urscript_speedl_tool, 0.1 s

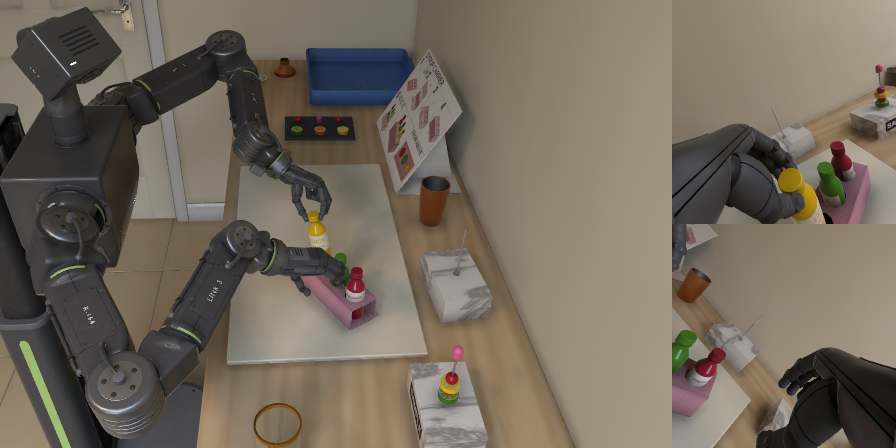R 0 791 831, 35 94 7, 90 -35 26, 47, tips 12 9 105, 17 69 105, 4 69 105, -11 70 102, -23 72 92. L -19 797 1051, 22 90 -37, -98 21 -6, 17, tips 12 -22 105, 21 -52 106, 5 -52 105, -8 -36 47, -18 -35 43. Base. Camera 1009, 2 61 79, 100 -3 0

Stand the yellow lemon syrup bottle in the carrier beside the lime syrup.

speedl(in_tool([0.000, 0.000, 0.000, 0.00, 0.00, 0.00]), a=5) # right
rq_move(105) # right
set_thumb([0.000, 0.000, 0.000]) # right
set_index([0.000, 0.000, 0.000]) # right
set_middle([0.000, 0.000, 0.000]) # right
set_ring([0.000, 0.000, 0.000]) # right
set_little([0.000, 0.000, 0.000]) # right
speedl(in_tool([0.004, 0.002, 0.003, 0.00, 0.00, 0.00]), a=5) # left
rq_move(247) # left
set_thumb([0.010, -0.007, -0.008]) # left
set_index([-0.001, 0.013, -0.014]) # left
set_middle([0.000, 0.000, 0.000]) # left
set_ring([0.000, 0.000, 0.000]) # left
set_little([0.000, 0.000, 0.000]) # left
set_base([0.000, 0.000, 0.00])
